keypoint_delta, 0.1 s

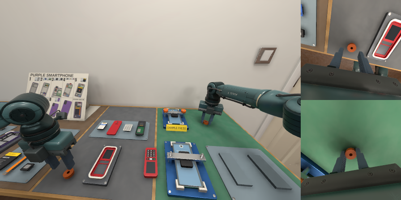R 329 368 482, 0 100 0, 88 0 -47, 28. L -283 326 204, 1 100 0, 100 -1 -3, 41. Base. Camera 1207, 0 43 90, 100 0 0

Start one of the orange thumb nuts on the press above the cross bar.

R500481500524500487476500513
